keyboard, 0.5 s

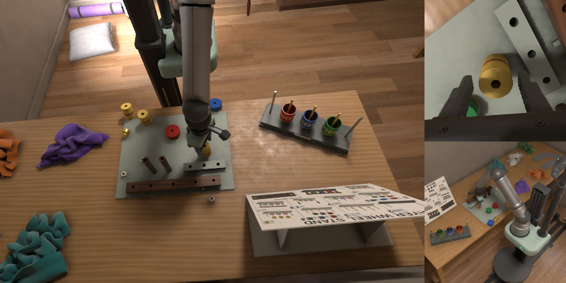R -77 763 388, 0 100 0, -41 0 -91, 55. Base. Camera 833, -6 88 47, 100 6 0

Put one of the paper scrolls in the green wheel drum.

> f2 x22
